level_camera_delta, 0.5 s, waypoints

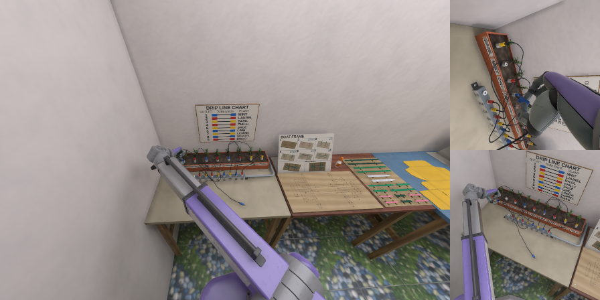R -247 642 653, 56 81 13, -26 3 96, 0, tips 19 37 105, 19 57 103, 7 32 70, -8 29 63, -17 31 56. Base. Camera 893, 0 64 76, 100 0 0

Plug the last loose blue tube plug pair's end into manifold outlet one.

R532584560509493453501t502521481i504482486m500500500r499500498l501501500 B500500500
